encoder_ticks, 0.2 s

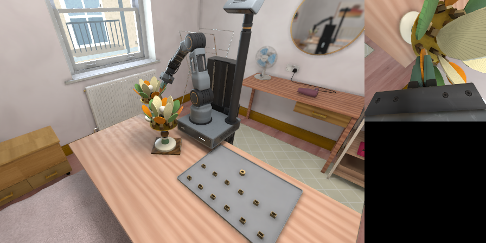R joints 104 9 121 40 56 159, 67 -387 1053, 51 -16 -85, 81 -26 53, 2. Torso joints 533. Base. Camera 859 657 1573, -58 -61 -54, -72 70 -1
3231,2154,3419,2505,2680,3855,2,533,0,0,2048

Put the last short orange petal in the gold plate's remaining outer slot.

3231,2156,3420,2505,2679,3853,22,533,0,0,2048
